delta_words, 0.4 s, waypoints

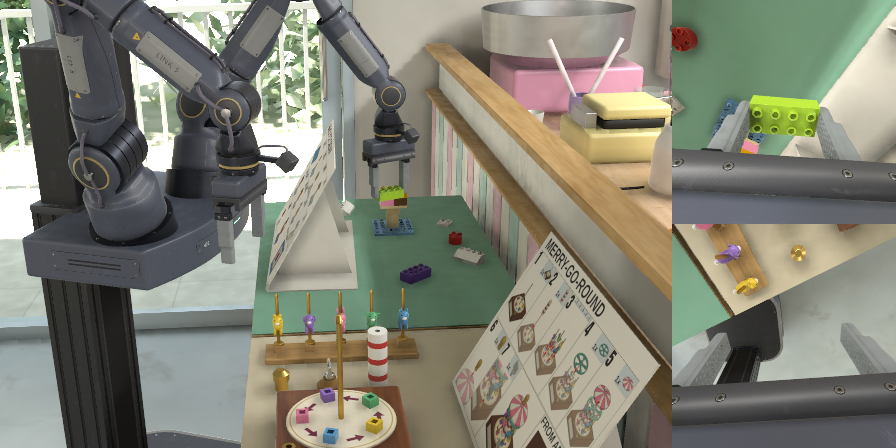R -161 504 1305, 0 100 0, -31 0 -95, 110. L 107 604 1871, 0 100 0, -89 0 -45, 62. Base. Camera 747, -1 34 94, 100 2 0

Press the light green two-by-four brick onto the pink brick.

R right 0 tipaway 0 L right 13 up 15 away 120 cw 20 close 10 B500500500
